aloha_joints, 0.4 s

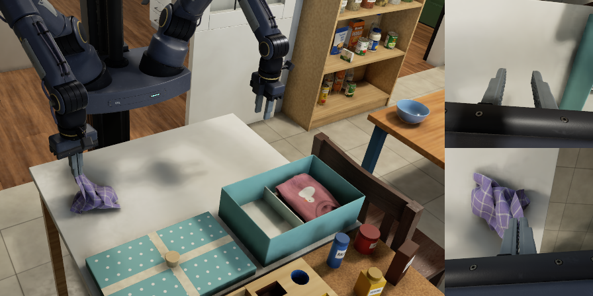R joints 25 37 17 94 -39 53 4, 491 -317 144, 0 -1 -100, 18 -98 1, 2. L joints -11 36 -24 90 -7 54 88, 509 277 194, 0 0 -100, 100 3 0, 35. Torso joints 563. Base. Camera 1465 -562 945, -66 48 -58, 53 84 10
[-0.194, 0.632, -0.421, 1.566, -0.130, 0.936, 1.531, 0.31, 0.428, 0.652, 0.298, 1.637, -0.685, 0.920, 0.062, 0.01, 0.563, 0.000, 0.000, 0.000]

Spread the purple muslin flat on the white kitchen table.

[-0.194, 0.632, -0.421, 1.566, -0.130, 0.935, 1.531, 0.31, 0.355, 0.550, 0.288, 1.656, -0.605, 1.003, 0.373, 0.03, 0.563, 0.000, 0.000, 0.000]
